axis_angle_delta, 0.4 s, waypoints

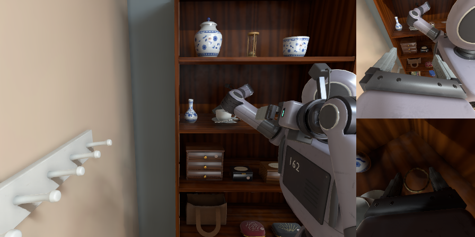R 301 -662 48, 71 -38 -59, -44 -90 5, 69. L 279 99 160, 0 -97 -24, -96 7 -27, 94. Camera 522 593 275, 1 -98 -22, -100 -1 0

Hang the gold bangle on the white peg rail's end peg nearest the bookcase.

right position: -11.1 4.7 4.7; rotation: -0.74 0.58 -0.35 18.3; gripper: 5.9
left position: 0.0 0.0 0.0
